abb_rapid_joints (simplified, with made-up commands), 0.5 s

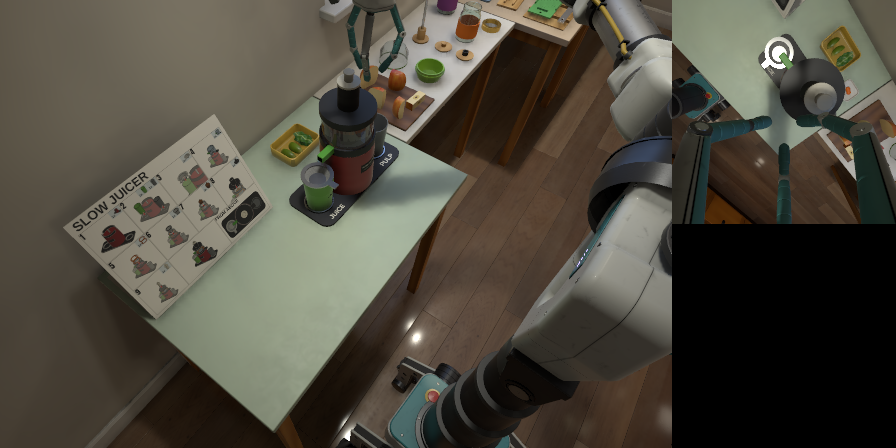R joints 95 53 -81 104 96 -102 116, 572 -288 411, 0 0 -100, 42 -91 0, 37, tips 0 -25 199, 22 12 200, -22 13 200. Torso joints 472. Base. Camera 105 367 990, 37 -43 -82, -76 -65 0
MoveAbsJ [95.1,53.1,-81.1,103.7,95.8,-102.2,116.4], v10, fine, tool0;
g_MoveTo 37.3;
Set_thumb [0.0,-24.8,199.0];
Set_index [21.9,12.5,199.6];
Set_middle [-21.7,12.8,199.6];
Set_torso [472.5];
Set_base [0.0,0.0,0.0];

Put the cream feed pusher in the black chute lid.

Stop;
